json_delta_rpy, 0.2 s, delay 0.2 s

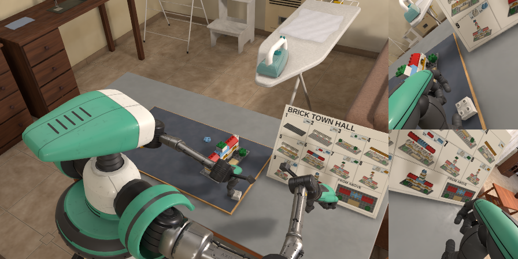R 564 -354 102, 1 1 -100, 98 -22 1, 19, tips 17 23 106, 17 70 108, 6 43 74, -10 40 66, -21 39 60. L 461 -68 49, 0 0 -100, -90 -43 0, 27, tips 16 -18 107, 16 -76 107, 6 -44 75, -9 -40 66, -21 -39 59. Base. Camera -217 -744 1148, 46 61 -64, 75 -65 -8

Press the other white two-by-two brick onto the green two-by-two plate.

{"right": {"grip": 0.20}, "left": {"position": {"x": -0.5, "y": -0.3, "z": -1.0}}}
